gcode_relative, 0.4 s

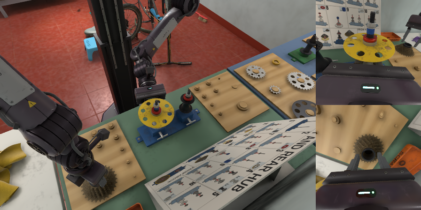R 507 -302 68, 0 0 -100, 85 53 0, 54. L 423 -40 99, 94 -25 -21, -26 -97 0, 24. Base. Camera 746 -216 653, -53 30 -80, 49 87 0

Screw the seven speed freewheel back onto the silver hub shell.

T1 G91 G1 X-0.3 Y0.1 Z-8.1
T2 G91 G1 X0.0 Y0.0 Z0.0 A0.0 B0.0 C0.0 S0.2
